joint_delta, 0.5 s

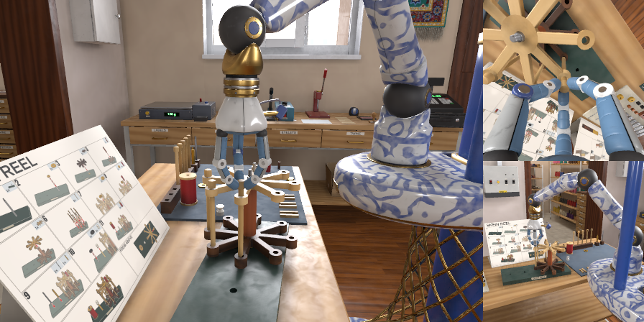R joints -49 35 -13 84 9 61 -66, 463 341 204, 1 1 -100, -18 98 1, 10, tips 0 -13 146, 13 7 146, -10 6 146. Torso joints 584. Base. Camera 419 904 405, 7 -96 -28, -100 -7 0

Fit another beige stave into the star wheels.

R501508503507501484500490t500508496i487492492m512496494 B500500500
